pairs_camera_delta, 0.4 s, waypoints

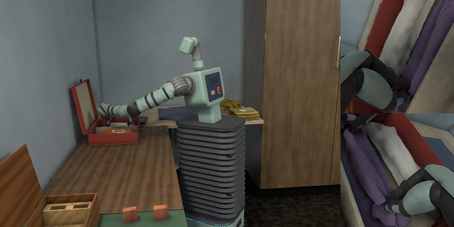R -296 101 2227, -10 99 9, -57 -14 81, 0, tips 13 33 105, 18 41 105, 4 41 106. L -456 108 2213, -22 92 32, -14 29 -95, 0, tips 12 -27 103, 17 -34 102, 4 -36 104. Base. Camera 625, -3 -97 -23

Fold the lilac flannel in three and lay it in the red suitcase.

R: position x=-1 y=-1 z=+1 rotation rx=-7.7 ry=-0.9 rz=-3.2 thumb thumb_x=+2 thumb_y=+24 thumb_z=-11 index index_x=-2 index_y=-15 index_z=-7 middle middle_x=+0 middle_y=-7 middle_z=-5 | L: position x=+0 y=+1 z=+0 thumb thumb_x=+4 thumb_y=-24 thumb_z=-10 index index_x=-3 index_y=+14 index_z=-9 middle middle_x=+0 middle_y=+8 middle_z=-5 | base forward=+0 left=+0 turn_left=+0.0
